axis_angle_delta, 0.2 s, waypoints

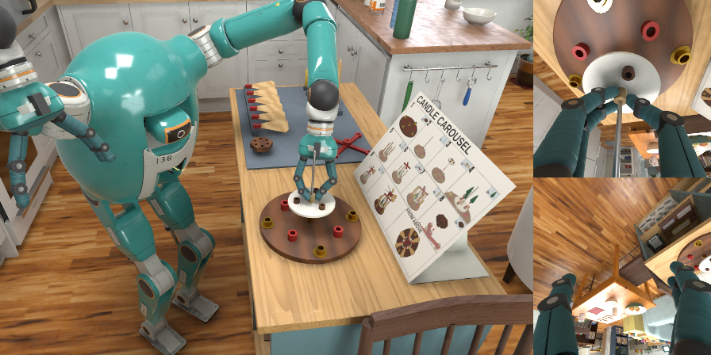R 334 -387 339, 34 0 -94, 0 100 0, 126, tips 0 -75 146, 12 74 147, -12 74 147. L 550 64 107, 15 -32 -93, 91 41 1, 8, tips 0 13 145, 12 -12 146, -12 -12 147. Base. Camera 901 -633 728, -46 66 -60, 82 58 1

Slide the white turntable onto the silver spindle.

right index: 0.0 0.0 0.0
left position: 0.0 0.0 -0.5; gripper: 0.0; thumb: 0.0 -0.5 -0.2; index: 0.0 0.3 -0.1; middle: 0.0 0.4 -0.1
base: 0.0 0.0 0.0
